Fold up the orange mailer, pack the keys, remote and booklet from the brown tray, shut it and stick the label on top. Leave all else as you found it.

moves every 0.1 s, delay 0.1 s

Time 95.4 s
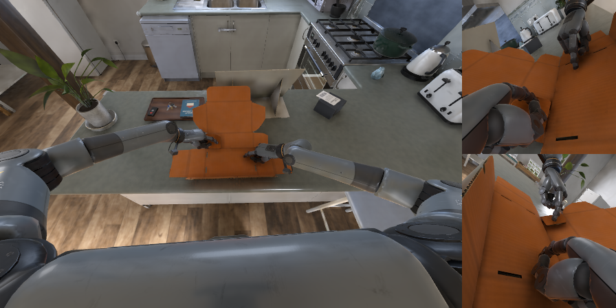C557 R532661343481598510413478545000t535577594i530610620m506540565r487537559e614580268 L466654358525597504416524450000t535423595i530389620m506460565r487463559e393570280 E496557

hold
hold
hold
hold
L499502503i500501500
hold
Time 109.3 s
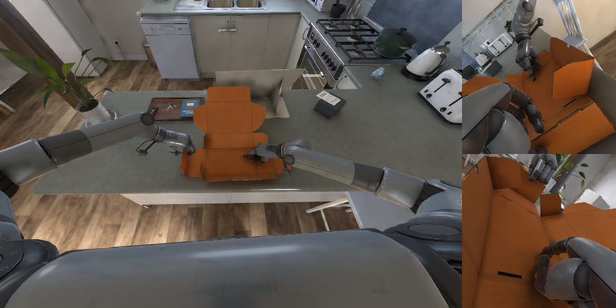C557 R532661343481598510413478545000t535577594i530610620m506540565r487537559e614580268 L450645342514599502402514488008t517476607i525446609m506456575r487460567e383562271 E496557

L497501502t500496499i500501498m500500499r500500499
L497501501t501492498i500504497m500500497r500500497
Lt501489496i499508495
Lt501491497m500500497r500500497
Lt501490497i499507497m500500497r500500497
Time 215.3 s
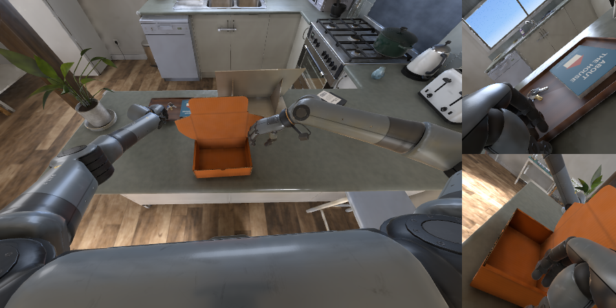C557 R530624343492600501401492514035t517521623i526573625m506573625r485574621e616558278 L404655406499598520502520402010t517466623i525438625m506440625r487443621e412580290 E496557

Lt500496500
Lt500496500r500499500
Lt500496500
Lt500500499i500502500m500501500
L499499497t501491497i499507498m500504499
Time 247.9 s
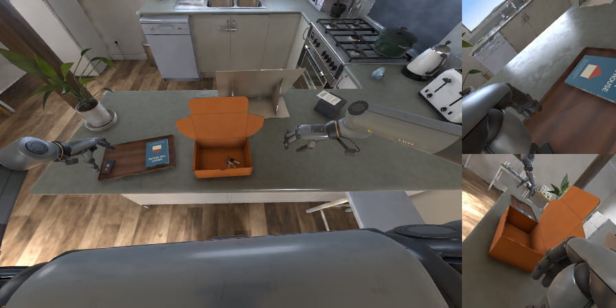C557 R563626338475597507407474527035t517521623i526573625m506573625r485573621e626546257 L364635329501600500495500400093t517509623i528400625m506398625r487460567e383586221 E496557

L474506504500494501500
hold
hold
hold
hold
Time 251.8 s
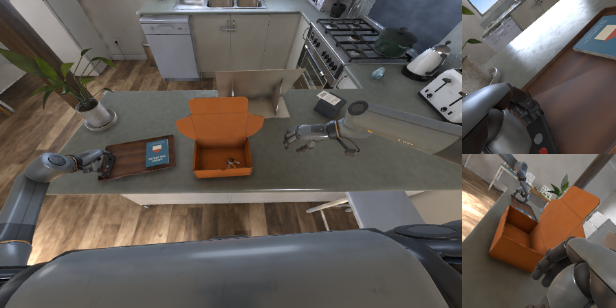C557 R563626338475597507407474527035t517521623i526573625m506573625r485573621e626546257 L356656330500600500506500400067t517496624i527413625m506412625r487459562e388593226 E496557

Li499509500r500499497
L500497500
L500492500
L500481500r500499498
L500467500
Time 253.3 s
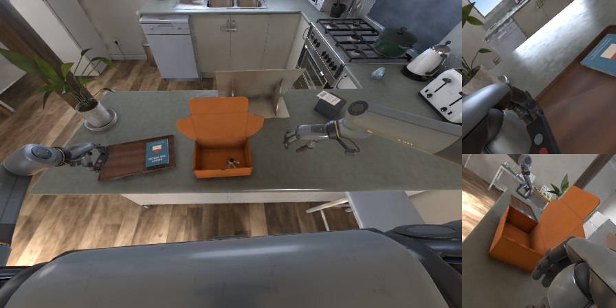C557 R563626338475597507407474527035t517521623i526573625m506573625r485573621e626546257 L356643330500600500506500400067t517496624i527413625m506413624r486458557e385589224 E496557

L522494498500506500500
L544489497500513500500
L552487496500516500500
L552487496500516500500
L552487496500516500500
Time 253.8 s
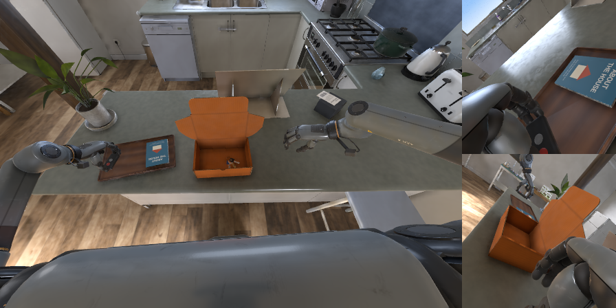C557 R563626338475597507407474527035t517521623i526573625m506573625r485573621e626546257 L374638329500600500488500401067t517496624i527413625m506413624r486458557e385588220 E496557

L552488497500516499500
L551489497500516499500
L552489498500516499500e501503506
L552490500499515500500e501505510
L552491501499515500500
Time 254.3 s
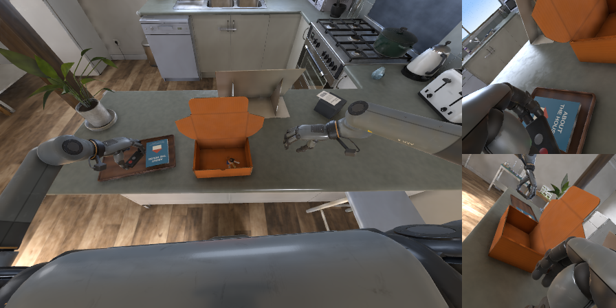C557 R563626338475597507407474527035t517521623i526573625m506573625r485573621e626546257 L402632328500600500459500409067t517496624i527413625m506413624r486458557e385588220 E496557

L552493502500515499500
L552494504500514499500
L552495505500514499500
L551496506500514500500
L551497507500512500500
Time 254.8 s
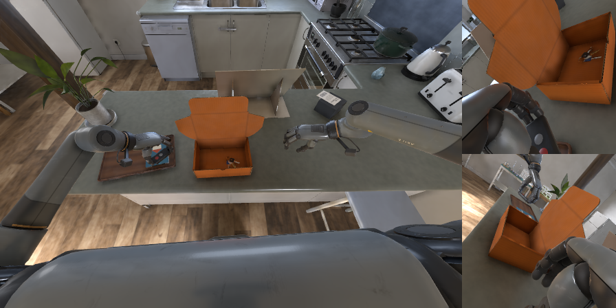C557 R563626338475597507407474527035t517521623i526573625m506573625r485573621e626546257 L431629330500600500436500424067t517496624i527413625m506413624r486458557e386590230 E496557

L552498507500510499500
L552499508500507499500
L552500510500504500500
L551501511
L549503510501500499500
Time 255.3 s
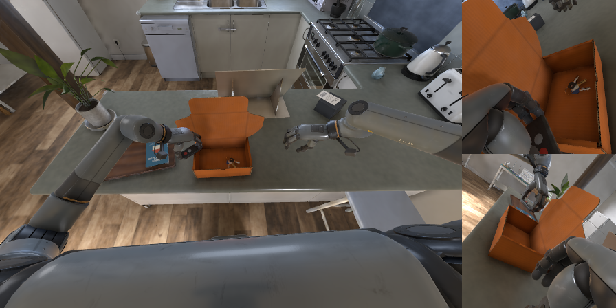C557 R563626338475597507407474527035t517521623i526573625m506573625r485573621e626546257 L460628335499600499425499433067t517496624i527413625m506413624r486458557e393596248 E496557

L543513509
L533524507t502482500r500499500
L518533504
L506540501
L499539500
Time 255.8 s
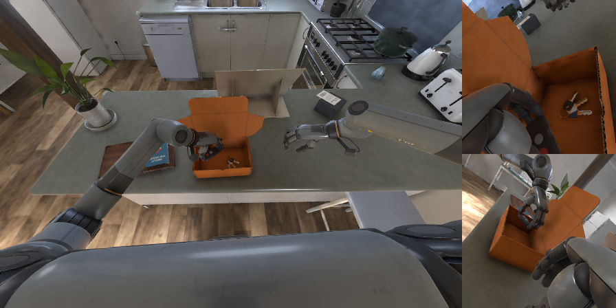C557 R563626338475597507407474527035t517521623i526573625m506573625r485573621e625546257 L477640339500600500425500433067t517496624i527413625m506413624r486457556e403602257 E496557

L499533500
L499525500
L500518500
L500509500
hold
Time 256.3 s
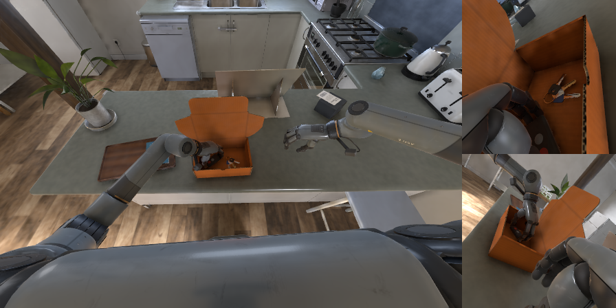C557 R563626338475597507407474527035t517521623i526573625m506573625r485573621e626546257 L478655339500600500425500433067t517496624i527413625m506413624r486457556e407605254 E496557

hold
Lt501487500i500506500m500506500
Lt500496500i500502500m500502500
Lt500501500i500499500m500499500
Lt500501500i500499500m500499500
Lt500501500i500498500m500498500
Lt500502500i500497500m500498500
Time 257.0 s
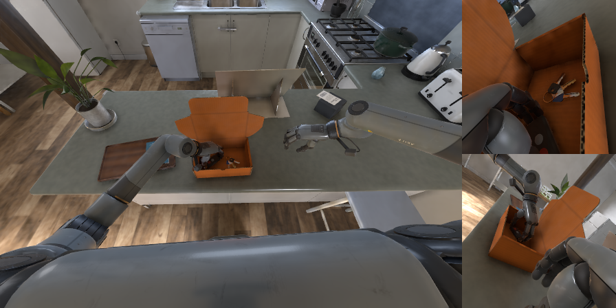C557 R563626338475597507407474527035t517521623i526573625m506573625r485573621e626546257 L478655339500600500425500433070t517499624i527412625m506412625r486457556e407605254 E496557

Lt500505500i501493500m500493500r500501502
Lt500505500i501493500m500493500r500501505
Lt500502500r500501505
Lr500501505
Lr500501505
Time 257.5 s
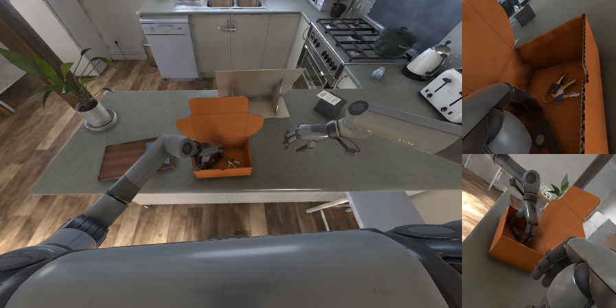C557 R563626338475597507407474527035t517521623i526573625m506573625r485573621e626546257 L477655339500600500425500433083t517504623i528404625m506404625r487458561e407605254 E496557

Lr500501504
Lr500501503
hold
L500499500
L500491500
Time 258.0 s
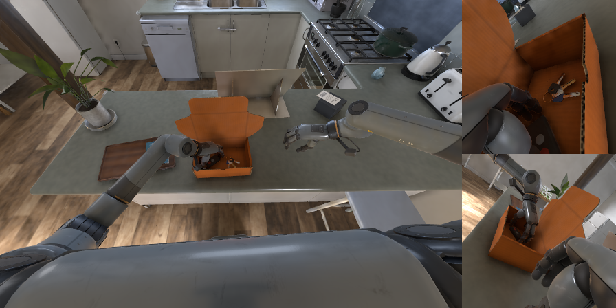C557 R563626338475597507407474527035t517521623i526573625m506573625r485573621e626546257 L477655339500600500425500433083t517503624i528404625m506404625r487460566e407605254 E496557

L500481500
L500469499
L500458499
L497453499
L492455497499501500500
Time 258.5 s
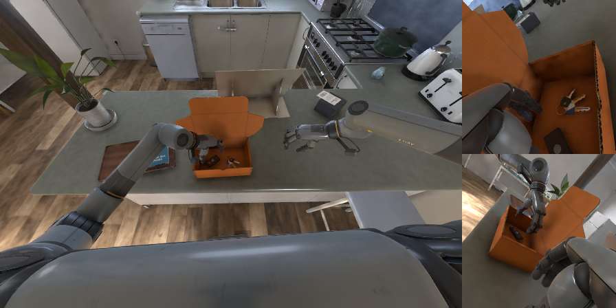C557 R563626338475597507407474527035t517521623i526573625m506573625r485573621e626546257 L477640339500600501426500433083t517503624i528404625m506404625r487460566e405603256 E496557

L479465491499503500500
L466478485500505500500
L458486482500506500500
L455490481499506500500
L454493481499506500500
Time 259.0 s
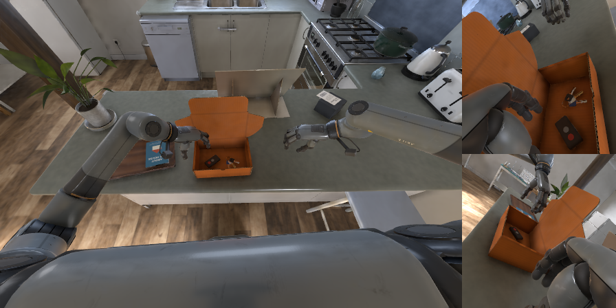C557 R563626338475597507407474527035t517521623i526573625m506573625r485573621e626546257 L462625332500600501421501439083t517503624i528404625m506404625r487460566e395597251 E496557

L455494482499506500500
L455494482499506500500
L455493482500506501500
L454493482500506501500
L457494483499506500500
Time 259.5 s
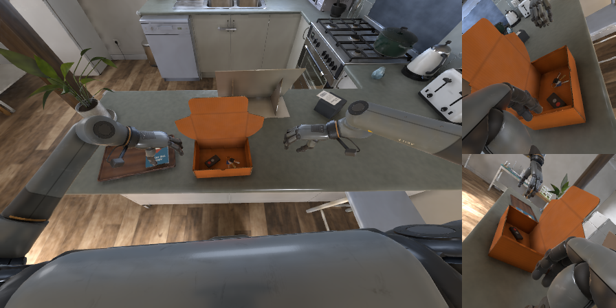C557 R563626338475597507407474527035t517521623i526573625m506573625r485573621e626546257 L437620322500600501414500448083t517503624i528404625m506404625r487460566e384589234 E496557

L473497489
hold
hold
hold
hold
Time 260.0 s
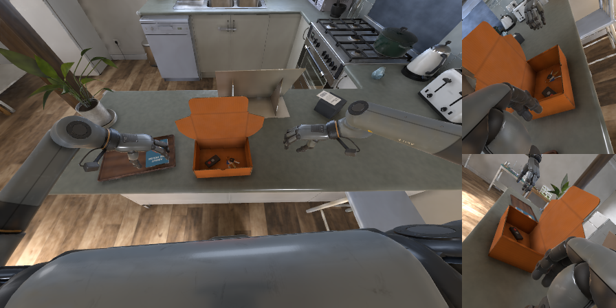C557 R563626338475597507407474527035t517521623i526573625m506573625r485573621e626546257 L428619318500600500412500452083t517503624i528404625m506404625r487460566e382585227 E496557

hold
hold
L499501500
hold
hold
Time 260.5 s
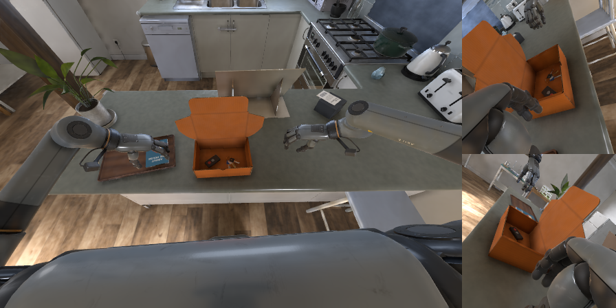C557 R563626338475597507407474527035t517521623i526573625m506573625r485573621e626546257 L427619318500600500412500452083t517503624i528404625m506404625r487460566e382585228 E496557

hold
L487497485e501498482
L473493469e500493463
L468492462e501490457
L468493462e504491460
L468493464
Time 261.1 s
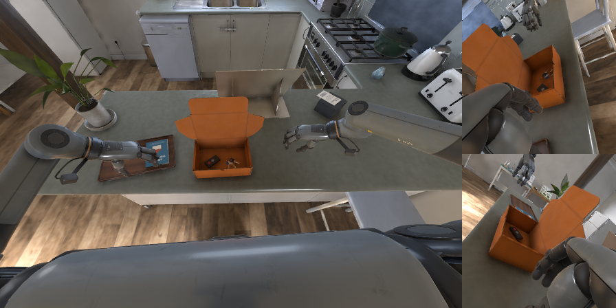C557 R563626338475597507407474527035t517521623i526573625m506573625r485573621e626546257 L418617308500600500412500452083t517503624i528404625m506404625r487460566e383583215 E496557

L471493468
L482496480
hold
hold
hold
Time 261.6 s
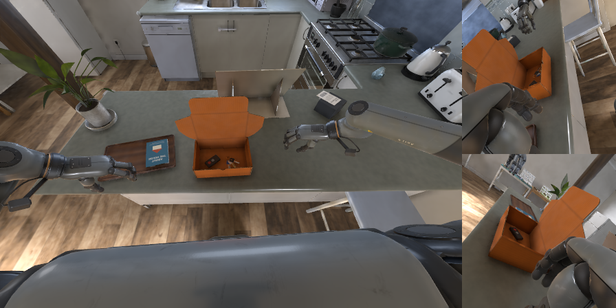C557 R563626338475597507407474527035t517521623i526573625m506573625r485573621e626546257 L406614294500600500412500452083t517503624i528404625m506404625r487460566e386580201 E496557

L500500500
hold
hold
L501499500
hold
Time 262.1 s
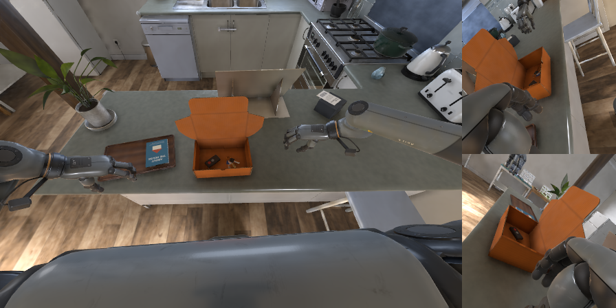C557 R563626338475597507407474527035t517521623i526573625m506573625r485573621e626546257 L406614294500600500412500452083t517503624i528404625m506404625r487460566e386580201 E496557

hold
hold
hold
L500499500501501500500
L503497501502501499500
L506495502504502497500e500498499
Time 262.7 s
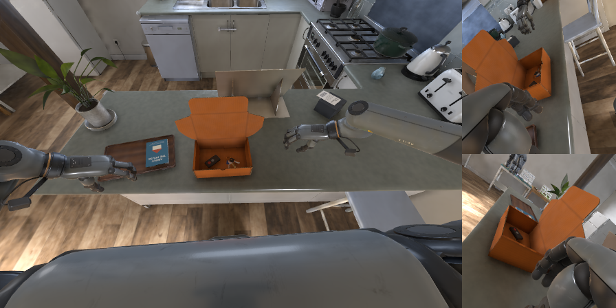C557 R563626338475597507407474527035t517521623i526573625m506573625r485573621e626546257 L407614294500600501412501452083t517503624i528404625m506404625r487460566e386580201 E496557

L509492504506504496500e499496498
L513489505508506494500e498495498
L515486506510506493500e498494496
L517482507512506492500e498493495
L519478508514506490500e499492495
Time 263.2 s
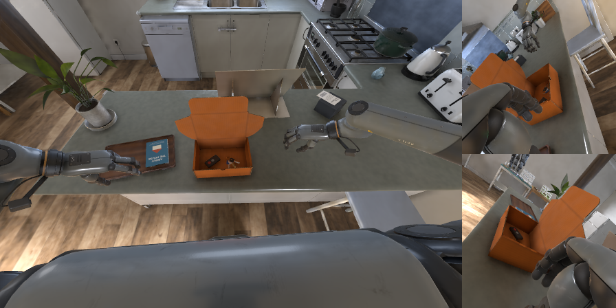C557 R563626338475597507407474527035t517521623i526573625m506573625r485573621e626546257 L414608298511598515409516462083t517503624i528404625m506404625r487460566e385577200 E496557

L519476509515505489500e499492495
L519473510516504488500e498490495
L518470511517503487500e497488494
L516468513518501486500e498489494
L513467515518498486500e498488495
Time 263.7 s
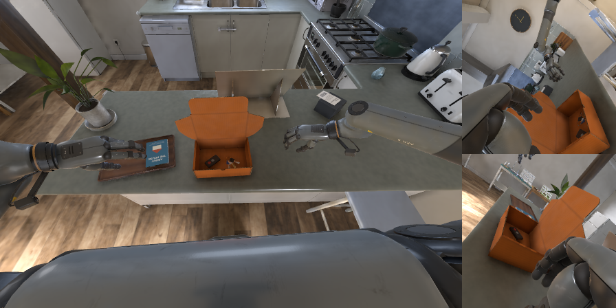C557 R563626338475597507407474527035t517521623i526573625m506573625r485573621e626546257 L425592304533585542413544478083t517503624i528404625m506404625r487460566e384572197 E496557

L509467517517495487500e498488494
L503470518515492487500e498487495
L497475520513488487500e498485495
L492482522510485489500e498485496
L488491524507484492500e497486498
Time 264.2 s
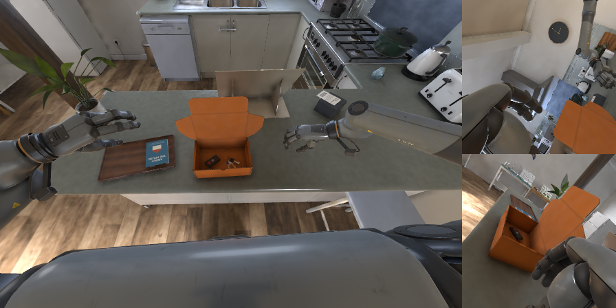C557 R563626338475597507407474527035t517521623i526573625m506573625r485573621e626546257 L427575315542560568429568483083t517503624i528404625m506404625r487460566e382564195 E496557

L480499529505481497500e495486505
L469506536503478502500e494491508
L460513537500477507500e494495511
L457520533496478511500e494495512
L459529525491480513500e494494513
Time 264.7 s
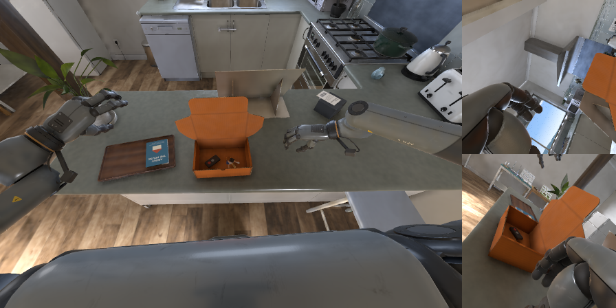C557 R563626338475597507407474527035t517521623i526573625m506573625r485573621e626546257 L410578333512557581438568462083t517503624i528404625m506404625r487460566e379558199 E496557

L464537516486484515500
L472542506482490516500e495495512
L477544497479494515500e496495511
L485543489477499513500e496493510
L486537484478501509500e497494508
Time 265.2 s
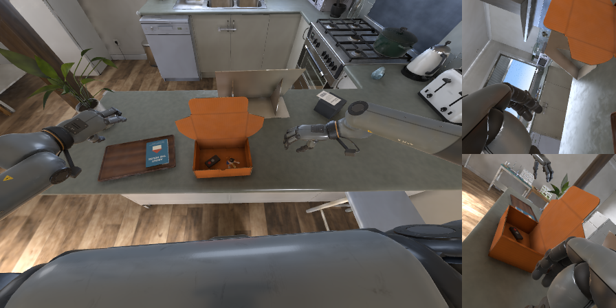C557 R563626338475597507407474527035t517521623i526573625m506573625r485573621e626547257 L393600337479578559434534433083t517503624i528404625m506404625r487460566e375554206 E496557

L490532479479503505500e498495506
L496526476479506503500e498495506
L503521474480509501500e498495507
L508516475483511499500
L512512475485513497500
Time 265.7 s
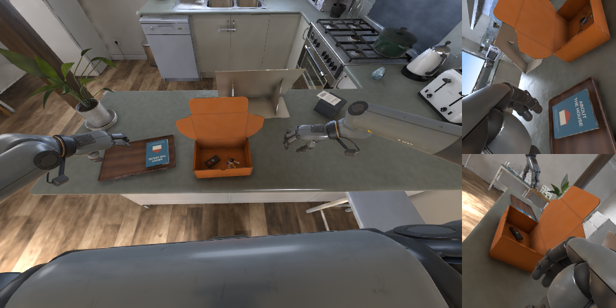C557 R563626338475597507407474527035t517521623i526573625m506573625r485573621e626546257 L391616324478593529425503434083t517503624i528404625m506404625r487460566e374551209 E496557

L514507476486514496500
L515503478488513495500e498493506
L515500480490513494500e498492506
L515498482492513494500e498494505
L514496485494511494500e498497502
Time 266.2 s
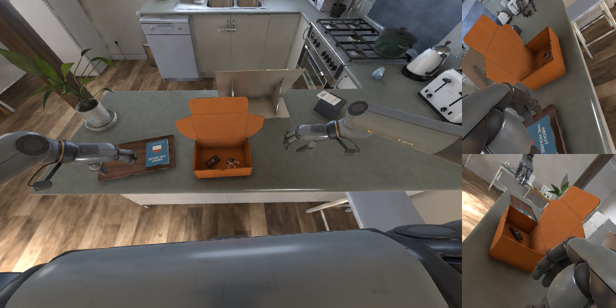C557 R563626338475597507407474527035t517521623i526573625m506573625r485573621e626546257 L399619311492599512410498456083t517503624i528404625m506404625r487460566e374548212 E496557

L512496487496509494500e499497502
L510496490497508495500e499497503
L507497492497506496500e498498503
L504497495498504498500
L502499498499502499500
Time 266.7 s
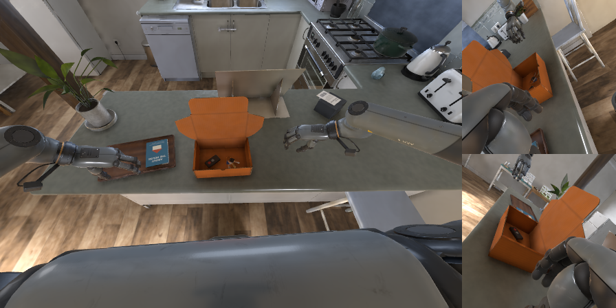C557 R563626338475597507407474527035t517521623i526573625m506573625r485573621e626546257 L405617305502600506405504470083t517503624i528404625m506404625r487460566e373547213 E496557

hold
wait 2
Lt500503500i500496499m500499500r500500501
Lt500513497i502485494m500490497r500499511
Lt500523492i502478490m500480493r499482537
Lt500528486i503472484m500471486r495439546
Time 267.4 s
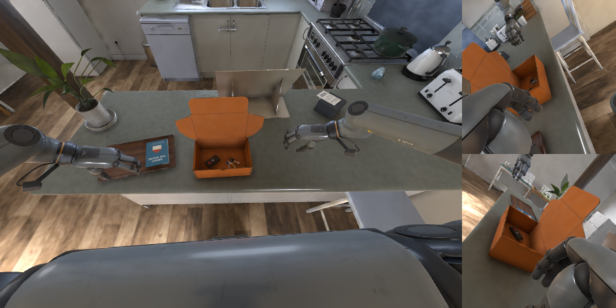C557 R563626338475597507407474527035t517521623i526573625m506573625r485573621e626546257 L406617304503600505404504471090t517507623i529399623m506401624r487460569e373547213 E496557

Lt500523485i502480487r493421529
Li501488491m500486491r493427501
Lt500508492m500493494
Lr498484492
Lm500498498
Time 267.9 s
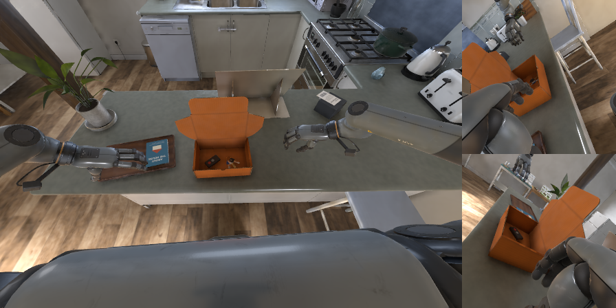C557 R563626338475597507407474527035t517521623i526573625m506573625r485573621e626546257 L406617304503600505404504471096t517536607i532370607m506371609r480374607e373547213 E496557

Lt500499501i500502502m500501502r500502501
L501503510t500494506i499507507m500507507r501508507
L502508524t500490509i499512510m500512510r501512510e496481532
Re500497501 L500510531t500490508i498513510m500513510r501511509e496488539
L499510536500499500500t500494504i499508505m500506504r501506504e497520528
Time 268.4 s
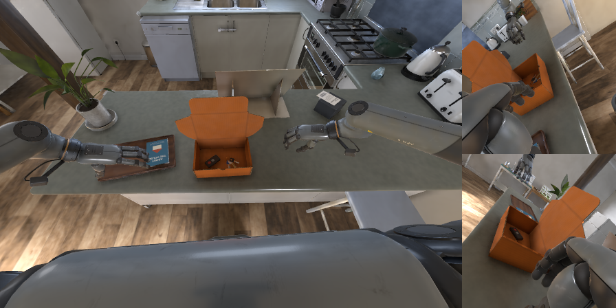C557 R563625338475597507407474527035t517521623i526573625m506573625r485573621e626546258 L406618310503600505404505471096t517532612i531376612m506375614r480377611e372543221 E496557

L501511540i499505503m500505503r500505503e499544525
L502514542501500500500t500499501
L502514546
L503515550t500499501
L504516551t500498500
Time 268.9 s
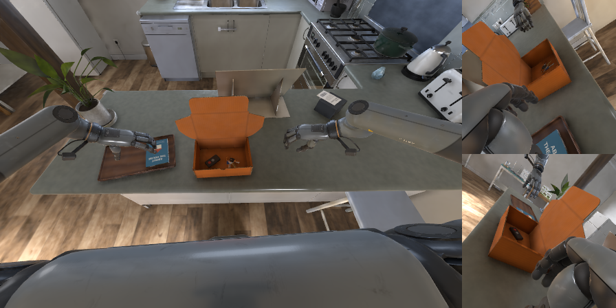C557 R563625338475597507407474527035t517521623i526573625m506573625r485573621e626545258 L407625331503600505405505471096t517525616i530385618m506384620r481385617e374562239 E496557

L503520546
L502530531t500498500
L500533514t499500500i500502501m500501501
L499520504t499494503i500505502m500503501
Lt499500500i501500500m500500499
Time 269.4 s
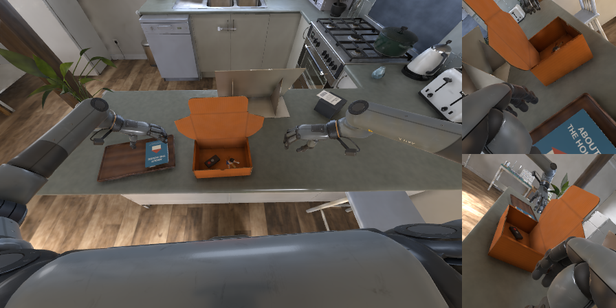C557 R563626338475597507407474527035t517521623i526573625m506573625r485573621e626545257 L408639351503600504404505471096t517523617i530386619m506385620r481385617e383576258 E496557

L500500499t500494502i500502501m500501500
Lt500488504i500505502m500503501
L500504500t501500500i500499500m500500501
L498513499500501500500
L497522498
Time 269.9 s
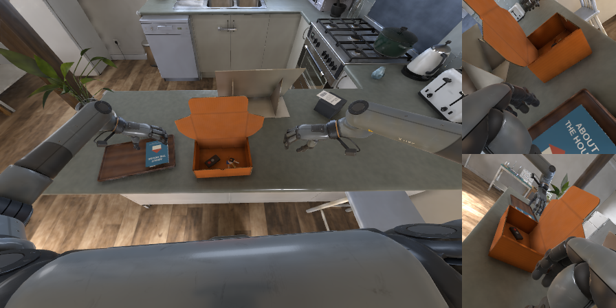C557 R563625338475597507407474527035t517521623i526573625m506573625r485573621e626545257 L408641351503600505405504471096t517514620i529391621m506388621r481385617e383577258 E496557

L497525498501502500500e506506503
L498522498
L499512499
hold
hold
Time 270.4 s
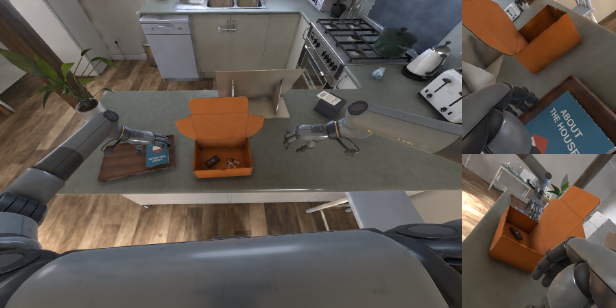C557 R563626338475597507407474527035t517521623i526573625m506573625r485573621e626546257 L407652350503600506404505473096t517520618i530387620m506386621r481385617e386581260 E496557

Lr500498501
Lr499488494
Lr499487493
Lr499487493
Lr499493496
Lr499495497
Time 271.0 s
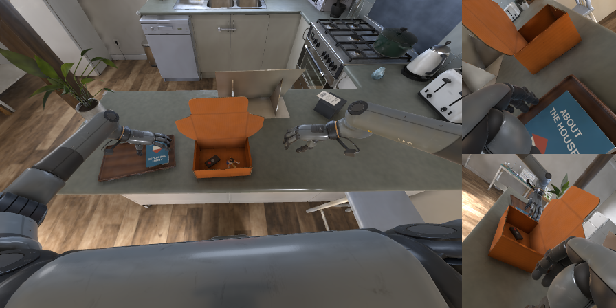C557 R563626338475597507407474527035t517521623i526573625m506573625r485573621e626546257 L407652350503600506404505473096t517520618i530387620m506386621r480372610e386581260 E496557

hold
Lr500498499
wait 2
L500505500
L500509500
L500511500
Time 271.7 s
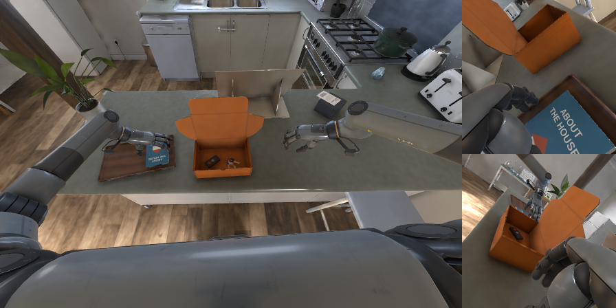C557 R563626338475597507407474527035t517521623i526573625m506573625r485573621e626546257 L407653350503600506404505473096t517520618i530387620m506386621r479367608e386581260 E496557

L500510500
L500506500
hold
hold
L500503500
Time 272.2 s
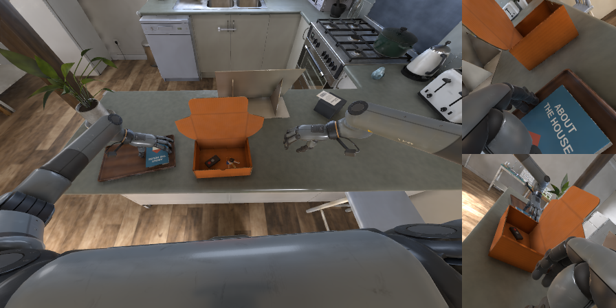C557 R563626338475597507407474527035t517521623i526573625m506573625r485573621e625546257 L407657350503600506404504473096t517521618i530387620m506386621r479367608e387583261 E496557

L500504500
L499504500
hold
hold
hold
L499501499500500499500
